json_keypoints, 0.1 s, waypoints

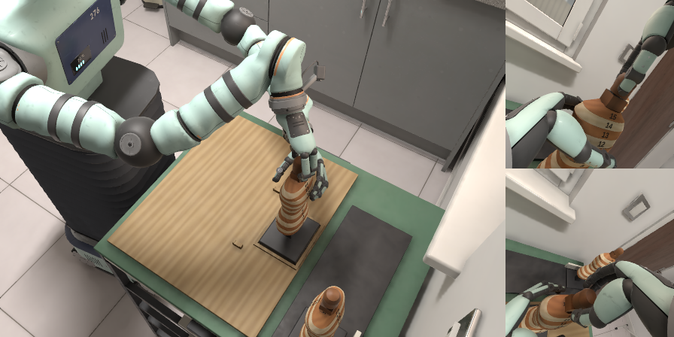R 648 -109 304, 0 0 -100, 66 -75 0, 35, tips 12 15 105, 20 63 105, 5 63 105. L 645 -108 223, -10 -97 -21, -99 10 0, 68, tips 13 1 105, 21 -79 105, 5 -80 105. Base. Camera 765 -590 983, -23 52 -82, 92 40 -1
{"right": {"points": [648.3, -109.2, 423.5, 630.0, -88.8, 303.6, 666.1, -130.0, 303.5], "thumb": [12.3, 15.5, 104.9], "index": [19.8, 62.8, 105.4], "middle": [5.0, 63.0, 105.4]}, "left": {"points": [656.8, 9.0, 248.6, 600.7, -103.1, 223.5, 688.7, -112.2, 223.4], "thumb": [12.5, 1.5, 104.6], "index": [20.5, -79.2, 105.4], "middle": [5.3, -80.0, 105.2]}, "base": [0.0, 0.0, 0.000]}

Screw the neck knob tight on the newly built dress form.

{"right": {"points": [648.1, -109.2, 426.5, 629.3, -88.5, 306.6, 666.3, -130.3, 306.5], "thumb": [12.4, 13.5, 104.9], "index": [19.8, 65.3, 105.4], "middle": [5.0, 65.0, 105.5]}, "left": {"points": [657.0, 10.7, 249.4, 600.4, -101.3, 223.7, 689.5, -110.5, 223.7], "thumb": [12.5, 4.4, 104.6], "index": [20.0, -82.3, 105.4], "middle": [5.3, -82.9, 105.2]}, "base": [0.0, 0.0, 0.001]}
